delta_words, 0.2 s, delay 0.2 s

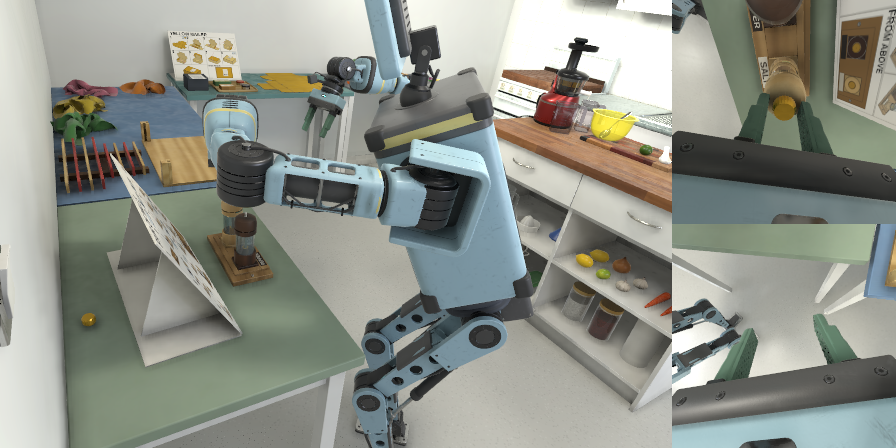R -22 437 1375, -32 87 -37, -75 0 66, 66. L -210 508 1029, 0 100 0, -98 0 -19, 34. Base. Camera 678, 5 49 87, 99 -11 0

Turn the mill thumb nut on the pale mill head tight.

R right 0 L right 0 ccw 55 B500500500
